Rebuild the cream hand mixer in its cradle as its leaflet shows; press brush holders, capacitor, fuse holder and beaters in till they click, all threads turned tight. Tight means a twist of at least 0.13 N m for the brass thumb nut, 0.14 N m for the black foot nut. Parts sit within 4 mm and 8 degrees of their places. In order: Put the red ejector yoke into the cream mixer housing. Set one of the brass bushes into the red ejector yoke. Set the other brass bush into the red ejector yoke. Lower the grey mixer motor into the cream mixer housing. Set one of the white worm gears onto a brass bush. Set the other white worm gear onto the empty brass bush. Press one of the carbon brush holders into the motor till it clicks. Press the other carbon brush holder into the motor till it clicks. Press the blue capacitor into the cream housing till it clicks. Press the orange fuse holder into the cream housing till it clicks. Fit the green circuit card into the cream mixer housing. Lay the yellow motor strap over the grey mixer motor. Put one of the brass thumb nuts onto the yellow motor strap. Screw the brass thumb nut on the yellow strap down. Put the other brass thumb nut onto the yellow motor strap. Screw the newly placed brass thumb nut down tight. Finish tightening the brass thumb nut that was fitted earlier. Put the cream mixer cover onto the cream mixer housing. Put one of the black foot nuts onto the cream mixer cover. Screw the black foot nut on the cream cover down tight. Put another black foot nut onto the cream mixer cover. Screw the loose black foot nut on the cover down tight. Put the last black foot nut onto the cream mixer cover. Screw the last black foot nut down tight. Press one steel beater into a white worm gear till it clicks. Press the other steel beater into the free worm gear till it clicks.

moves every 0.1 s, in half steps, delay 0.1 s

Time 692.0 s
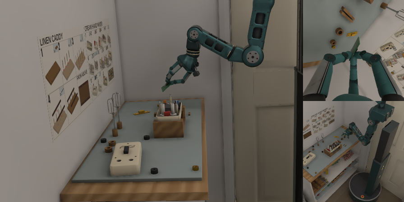C515 R513594689425565510435424501000t500487652i509505651m498501649e604570671

R490516485460552498500
R490514485460550494500
R488514485461550492500
R488516483461550488500
R488516483462548484500
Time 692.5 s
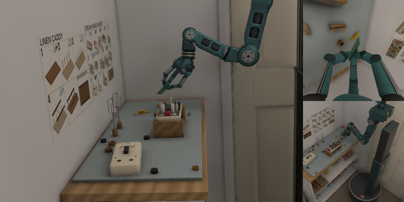C515 R510598685435574519446438557000t500487652i509505651m498501649e599569672

R490514483462548478500
R490514483463548474500
R490516481465546472500
R490516481467546470500
R490516483469546467500
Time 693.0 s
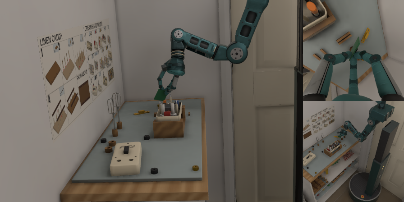C515 R508603680462592514470474592000t500487652i509505651m498501649e588565674

R490516483472546465500
R490518485474548465500
R489518487475546467500
R493516491481538474500
R494512495486528480500
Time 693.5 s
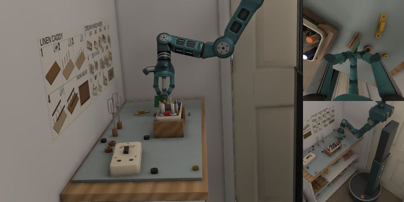C515 R506608675497600499508501600000t500487652i509505651m498501649e575559678

R498506498493516491500
hold
hold
hold
hold
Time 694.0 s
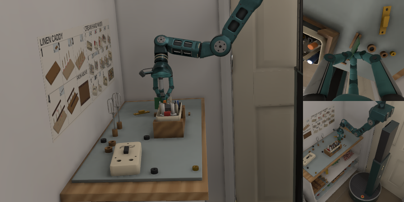C515 R506609674502600494519505598000t500487652i509505651m498501649e572557679

hold
hold
R500500502
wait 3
R502520500
R502534500
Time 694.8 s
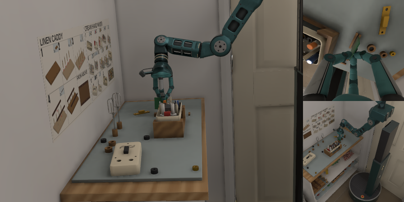C515 R506609675502600494518505598000t500487652i509505651m498501649e572557679

R502526500
R500508500
hold
hold
R500508498502502498500
